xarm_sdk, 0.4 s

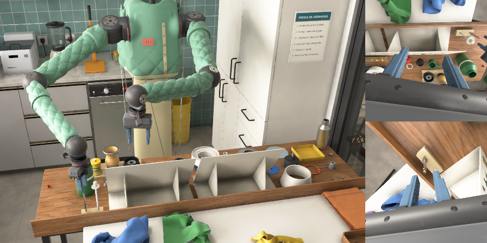R 855 -466 993, -1 1 -100, -87 48 1, 26. L 919 -210 1232, 0 0 -100, -27 -96 0, 64. Base. Camera 2303 -351 2081, -85 20 -48, 23 97 1
right.set_servo_cartesian([855.3, -465.9, 993.0, 179.5, 0.1, -119.0])
right.set_gripper_position(204)
left.set_servo_cartesian([918.9, -210.4, 1232.1, 179.9, 0.2, -15.5])
left.set_gripper_position(497)
base.move(0.0, 0.0, 0.0)

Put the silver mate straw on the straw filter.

right.set_servo_cartesian([856.6, -467.3, 988.9, 179.9, 0.1, -120.1])
left.set_servo_cartesian([918.0, -210.7, 1232.7, 179.9, 0.2, -15.5])
